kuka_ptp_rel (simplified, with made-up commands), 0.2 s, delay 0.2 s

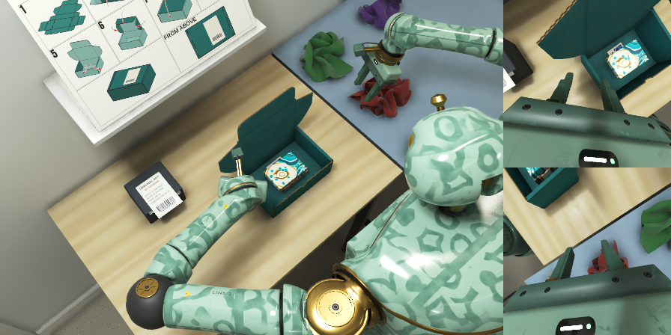R joints 67 66 -65 106 116 -89 -9, 467 -295 157, 9 32 -94, 95 -32 -2, 51. L joints 91 50 -105 125 67 -62 59, 462 133 136, 41 -32 -85, -70 -71 -7, 51. Torso joints 326. Base. Camera 27 419 1253, 37 -27 -89, -63 -78 -3

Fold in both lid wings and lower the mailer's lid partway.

R: PTP_REL {A1 1.97, A2 -8.29, A3 0.04, A4 -7.90, A5 1.85, A6 -3.38, A7 -6.44}
L: PTP_REL {A1 1.06, A2 -2.30, A3 1.97, A4 -11.77, A5 21.34, A6 -6.69, A7 -29.29}
